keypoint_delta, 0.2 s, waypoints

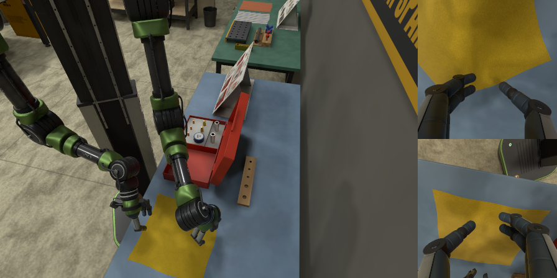R -242 880 393, 18 98 -5, 0 5 100, 40, tips 0 -29 145, 12 28 147, -12 28 147. L -10 888 344, -6 100 -7, 73 9 68, 40, tips 0 29 145, 12 -28 147, -12 -28 147. Base. Camera 947, 0 74 68, 100 0 0

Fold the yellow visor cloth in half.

R504503499502499504500500495t500500500i500500500m500500500 L495497475514496521510505511t500500500i500500500m500500500 B500500500
